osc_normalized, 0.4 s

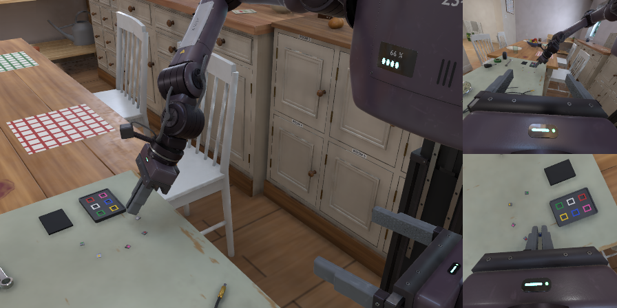R 432 -377 44, 52 -15 -84, -28 -96 0, 7. L 361 97 242, 12 -99 -7, -99 -13 5, 110. Camera 712 319 577, -53 -69 -49, -80 60 0

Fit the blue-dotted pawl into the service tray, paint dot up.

[0.022, -0.131, 0.031, -0.005, 0.006, -0.441, 0.90, 0.000, 0.000, 0.000, 0.000, 0.000, 0.000, -1.00]
